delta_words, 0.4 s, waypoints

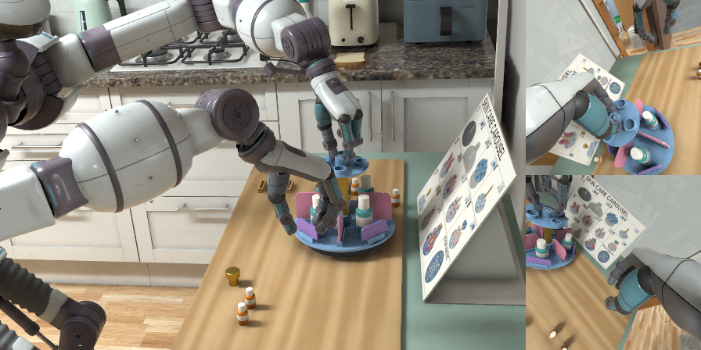R 22 610 1096, 0 100 0, 99 0 15, 28, tips 22 34 153, 34 82 154, 9 82 154. L 112 618 1384, 3 100 -2, -58 3 81, 10, tips 22 -36 153, 24 -76 155, 9 -56 78. Base. Camera 821, -4 42 90, 100 8 0

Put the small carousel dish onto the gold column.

R right 0 tipaway 0 open 1t500499500i500500500m500500500 L down 6 ccw 1 close 10t501488497i501512497m500500500 B500500500
